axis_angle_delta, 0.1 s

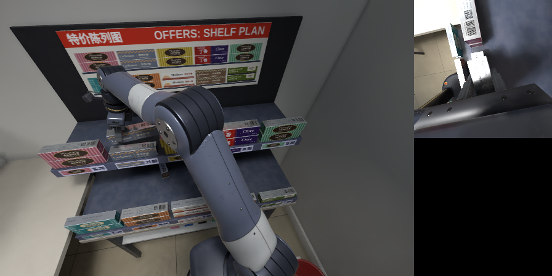R 520 388 396, 1 27 -96, 100 9 3, 37. Base. Head -10 46. Camera 21 141 840, 69 -12 -72, -17 -99 0

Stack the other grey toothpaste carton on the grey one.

position: -0.4 0.8 -0.8; rotation: 0.52 0.25 -0.82 3.1; gripper: 2.7
base: 0.0 0.0 0.0
